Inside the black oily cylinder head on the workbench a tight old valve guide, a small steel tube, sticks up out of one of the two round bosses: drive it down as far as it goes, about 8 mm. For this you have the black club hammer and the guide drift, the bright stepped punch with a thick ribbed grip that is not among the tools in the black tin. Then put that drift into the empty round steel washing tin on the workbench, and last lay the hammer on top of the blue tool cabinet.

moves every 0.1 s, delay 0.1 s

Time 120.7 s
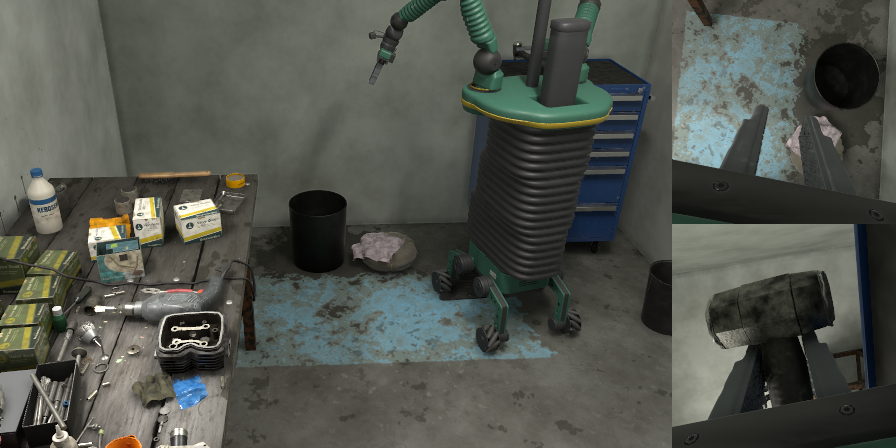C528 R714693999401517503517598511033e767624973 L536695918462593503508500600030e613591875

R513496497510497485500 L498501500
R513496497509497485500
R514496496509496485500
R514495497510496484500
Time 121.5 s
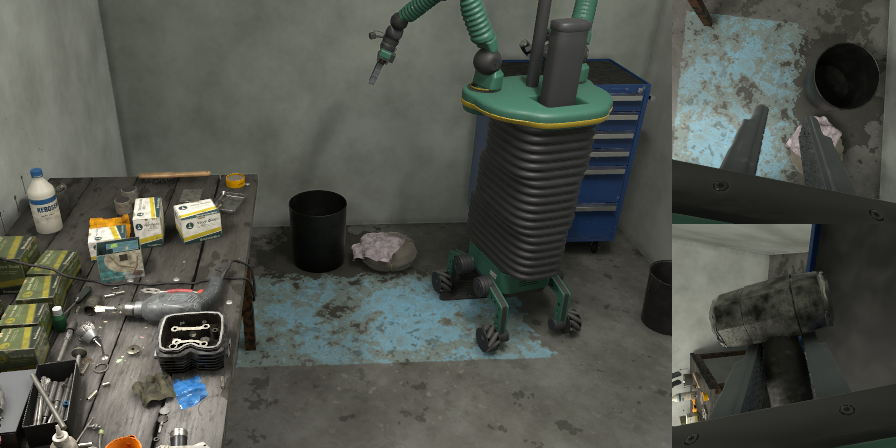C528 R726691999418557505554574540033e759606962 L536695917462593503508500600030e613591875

R515494498509497485500
R515494497509497485500
R515494497510497485500
R515494498510497485500
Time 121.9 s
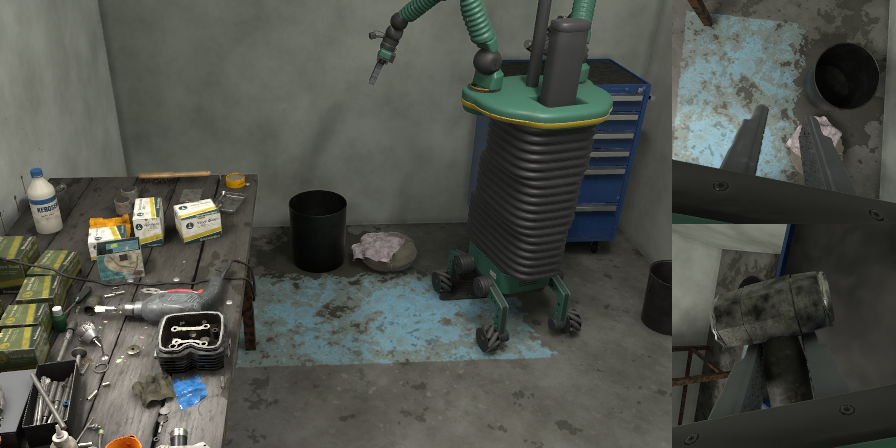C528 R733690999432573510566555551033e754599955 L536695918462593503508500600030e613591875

R515493498510497485500
R516493498510497485500
R516493498509497485500
R515493498509497485500
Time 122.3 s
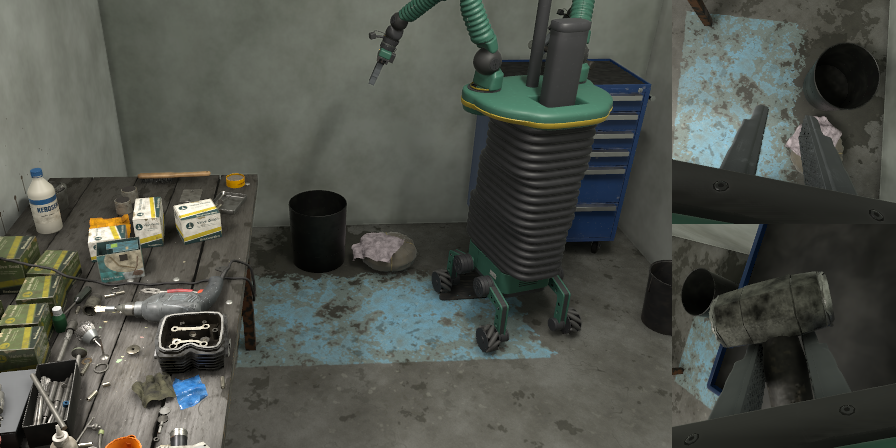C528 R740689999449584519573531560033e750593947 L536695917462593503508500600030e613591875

R515492498509497485500
R514492498509497486500
R511493499507497488500
R507494499505498492500
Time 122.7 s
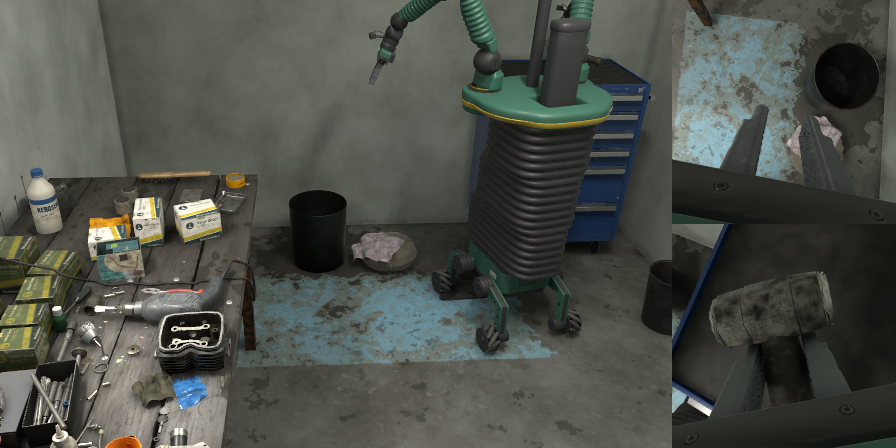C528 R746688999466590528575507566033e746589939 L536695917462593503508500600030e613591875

R504495500503499495500
hold
hold
hold
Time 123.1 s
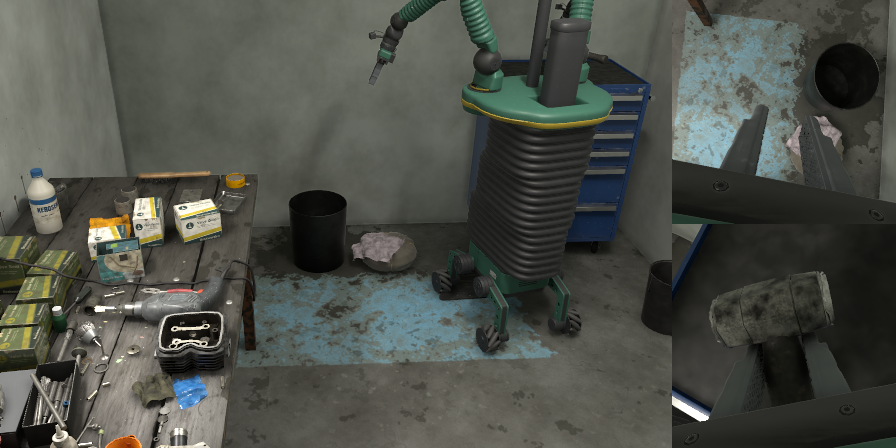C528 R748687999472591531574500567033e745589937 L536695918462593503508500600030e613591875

hold
hold
R498497500
R498497501
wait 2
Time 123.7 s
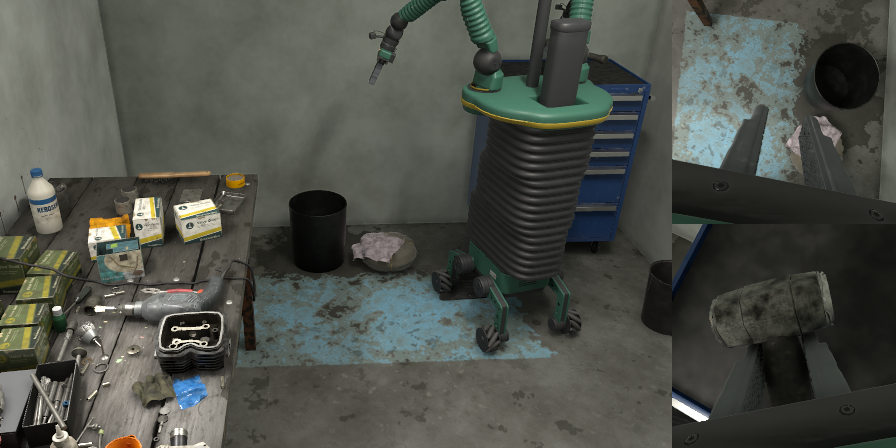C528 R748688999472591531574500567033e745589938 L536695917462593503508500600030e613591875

hold
R498500506
R498504515
R498510529
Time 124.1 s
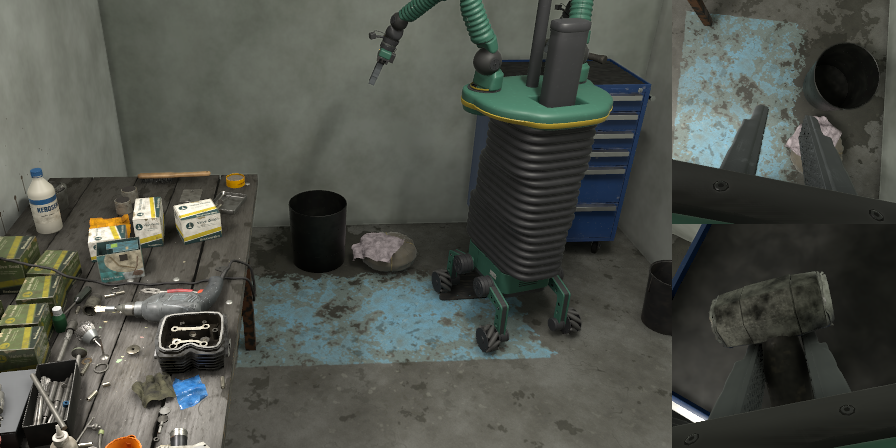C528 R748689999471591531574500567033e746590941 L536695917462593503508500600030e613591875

R498515541
R497519548
R496520550
R497519549
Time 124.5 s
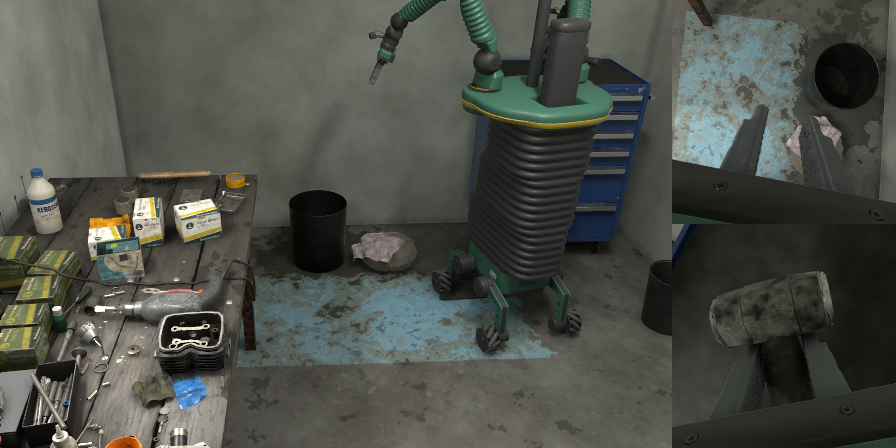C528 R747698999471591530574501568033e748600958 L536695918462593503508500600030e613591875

R497516545
R497511534
R498505522
R499499510
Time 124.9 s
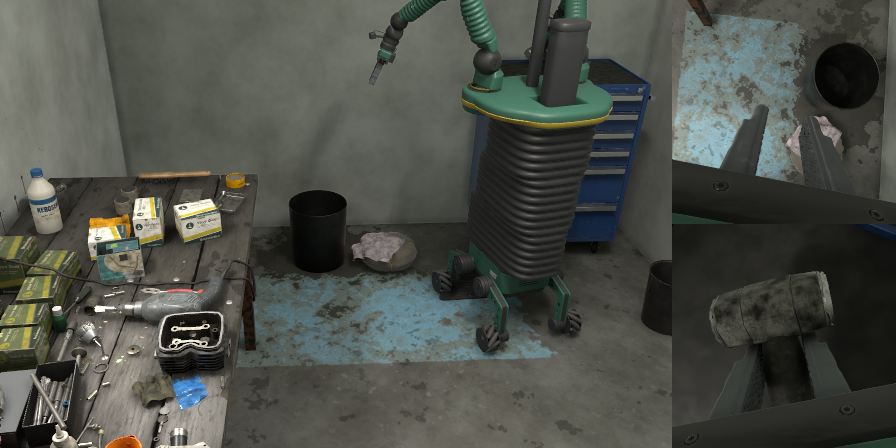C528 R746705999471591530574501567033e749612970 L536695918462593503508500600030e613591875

hold
R499495499
hold
hold
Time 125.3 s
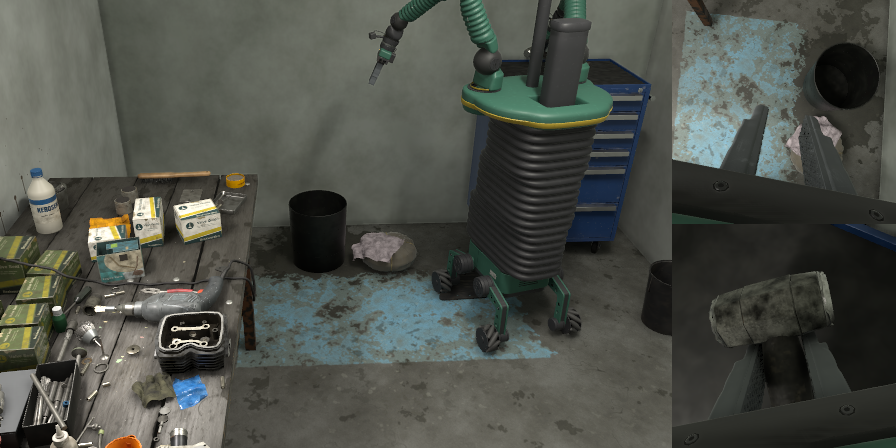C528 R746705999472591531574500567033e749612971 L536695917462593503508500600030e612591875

R499501499
R499506498
R498514498
R498519498501500500500
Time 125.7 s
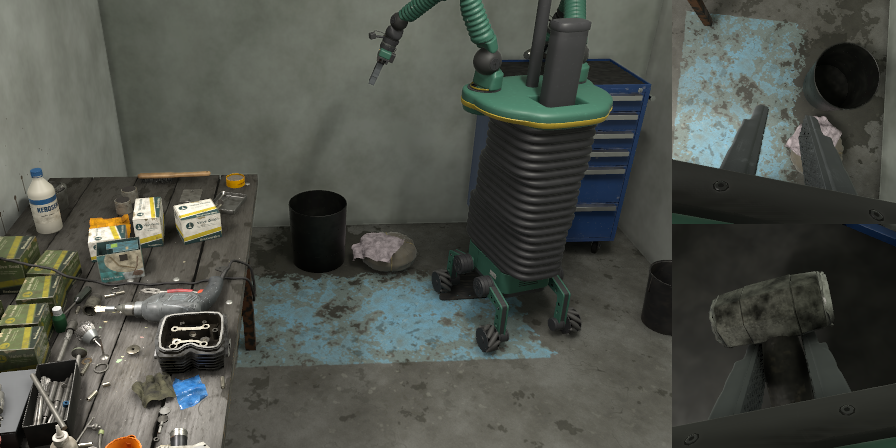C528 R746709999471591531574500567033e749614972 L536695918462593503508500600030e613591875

R498519499
R499516498
R499510499
R499506499
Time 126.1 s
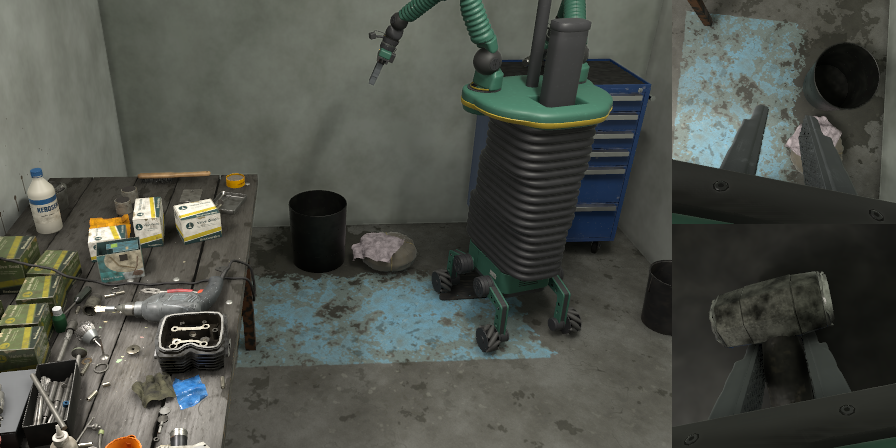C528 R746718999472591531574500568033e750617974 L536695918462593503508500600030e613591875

R499502499
R499500499
R499498499
hold
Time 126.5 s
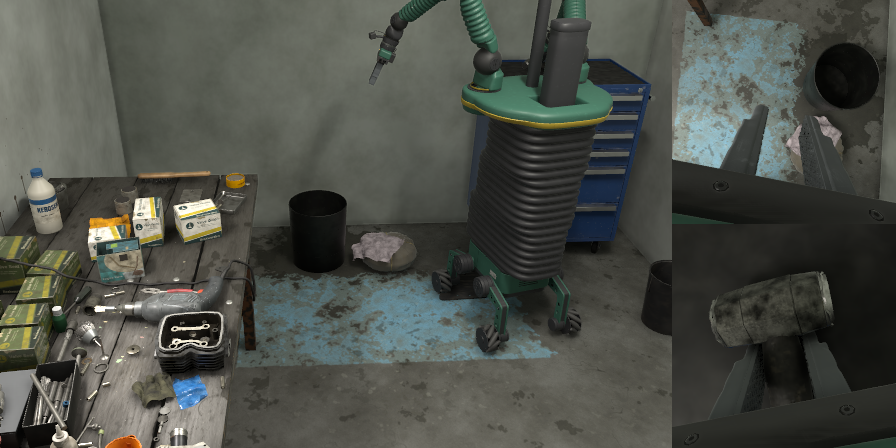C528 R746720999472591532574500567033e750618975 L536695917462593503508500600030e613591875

hold
R499497499500500500508
hold
hold
hold
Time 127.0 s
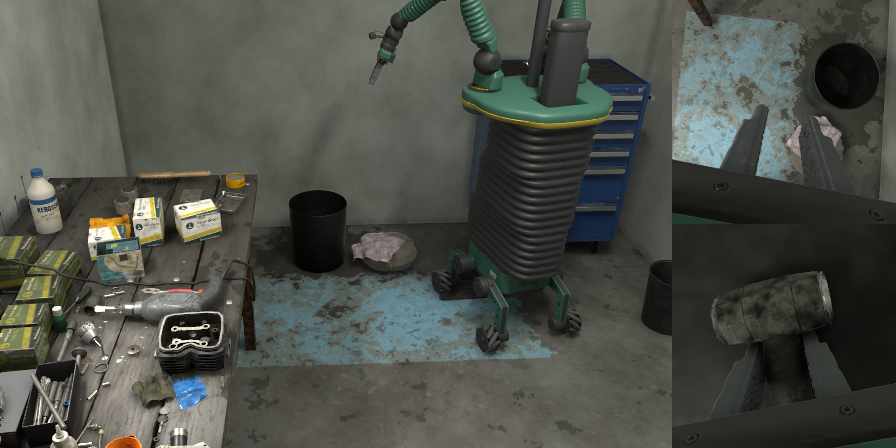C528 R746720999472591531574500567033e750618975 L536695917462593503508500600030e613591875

R498500500500500500508
R499498500
R498500500
R499497500
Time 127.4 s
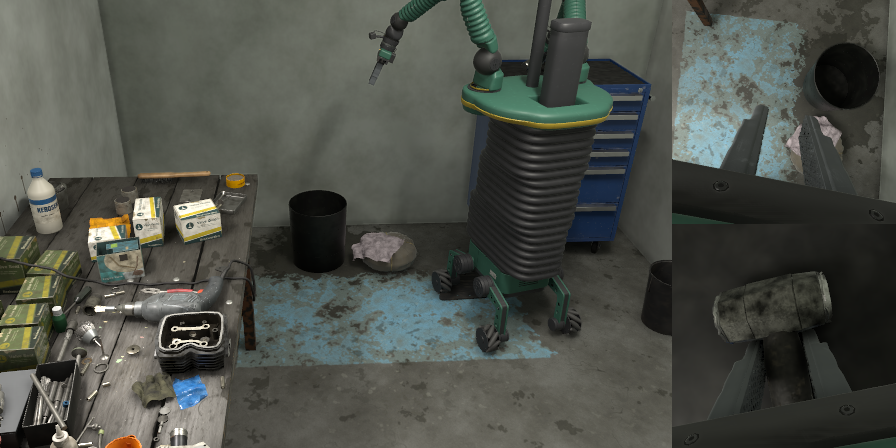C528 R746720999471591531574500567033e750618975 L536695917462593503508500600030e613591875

hold
R498501501
R498498500
R498501500501500499525
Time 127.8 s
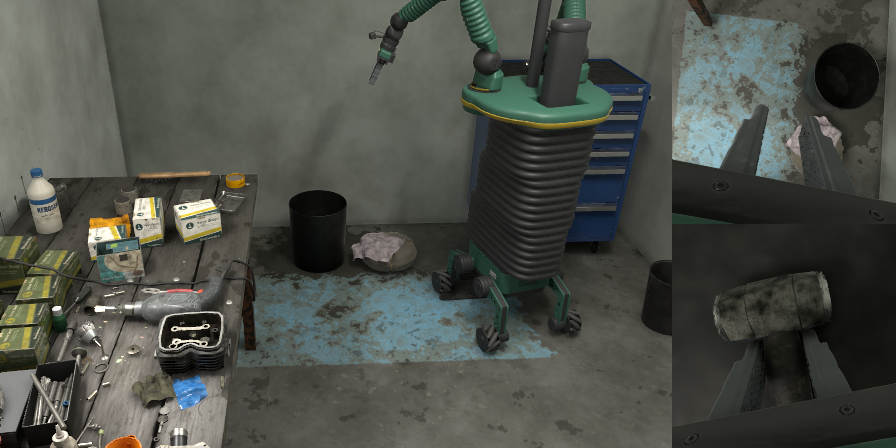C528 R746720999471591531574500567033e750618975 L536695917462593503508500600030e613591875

hold
R499501500500500500500
hold
hold
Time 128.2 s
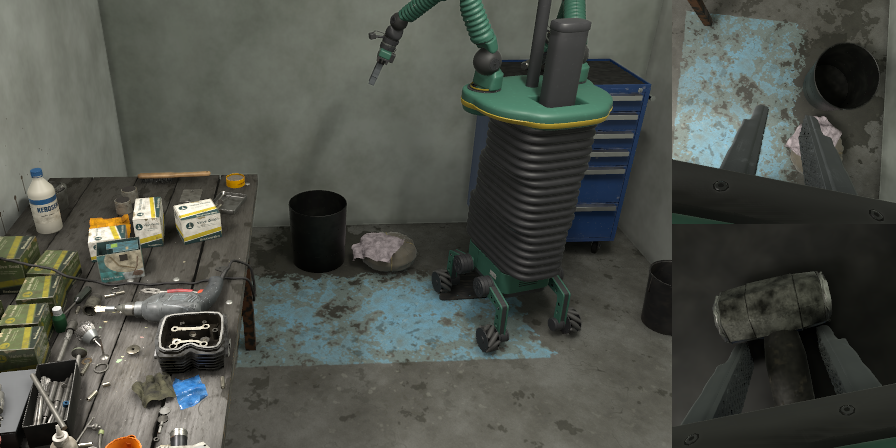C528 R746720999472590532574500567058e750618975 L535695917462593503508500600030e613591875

hold
R499499500
R500496499
R502490496
R506480492
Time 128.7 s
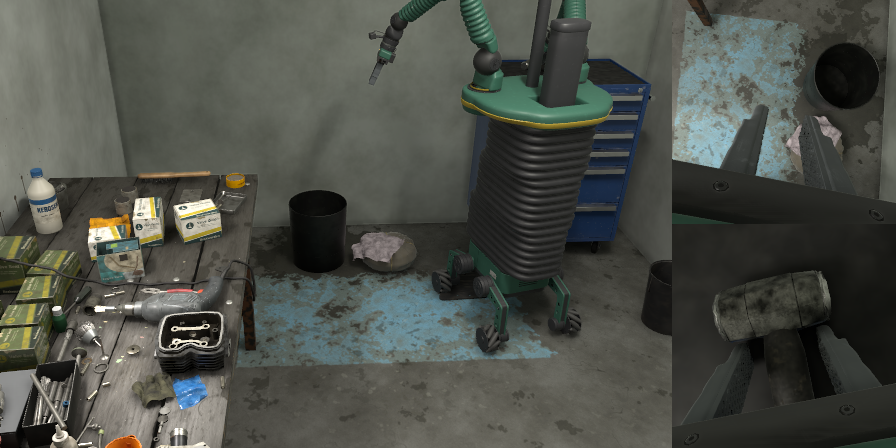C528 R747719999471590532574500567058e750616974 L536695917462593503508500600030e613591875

R509471489
R511463487
R512457486
R512454486
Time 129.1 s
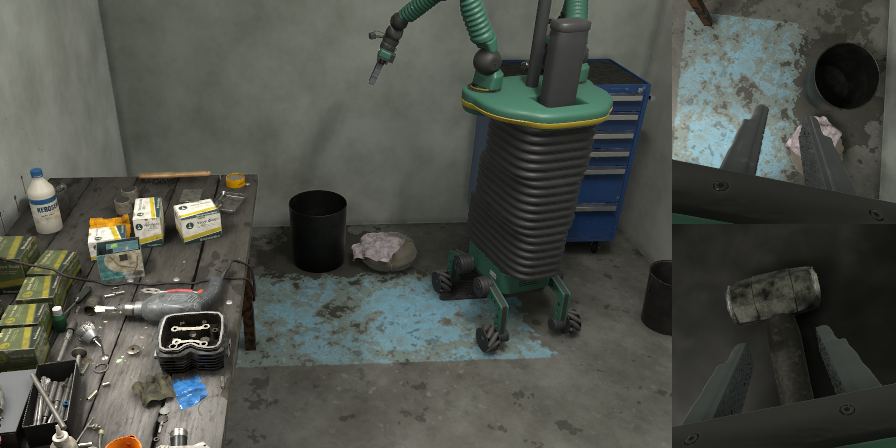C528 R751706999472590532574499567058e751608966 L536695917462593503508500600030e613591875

R511455486
R509464489
R505476493
R502489498
